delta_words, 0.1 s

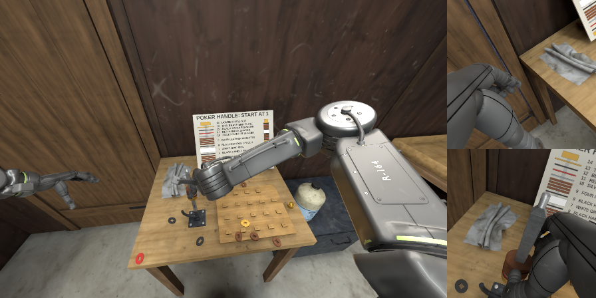R -110 420 309, -45 89 -3, -1 3 100, 17, tips 14 18 91, 14 58 92, 5 38 56, -8 35 50, -18 34 45. L -457 419 296, 34 94 -2, -5 0 -100, 81, tips 13 10 103, 18 -89 104, 3 -90 105, -11 -90 102, -24 -88 86. Base. Camera 621, 0 62 78, 100 0 0

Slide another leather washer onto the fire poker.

R right 10 up 1 open 7t499496499i499507500m500499503r500500502l500500502 L right 0 B500500500
